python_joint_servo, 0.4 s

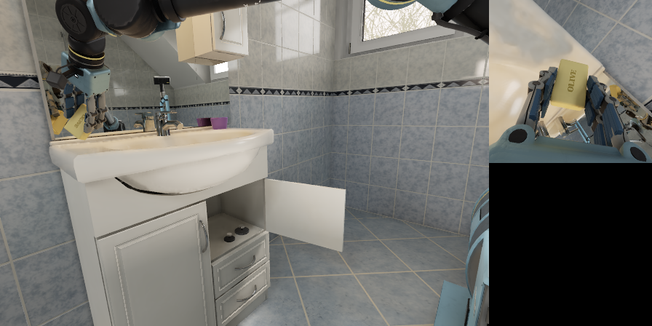R joints 58 52 92 -25 54 105, 757 -965 537, 0 -68 -73, 43 -66 62, 51. Camera 914 -237 532, -69 -69 -21, -70 72 -4
arm.servo_j([1.012, 0.915, 1.598, -0.445, 0.948, 1.836])
arm.gripper.move(0.051)

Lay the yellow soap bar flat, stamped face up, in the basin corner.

arm.servo_j([1.042, 0.907, 1.619, -0.350, 0.861, 2.049])
arm.gripper.move(0.042)
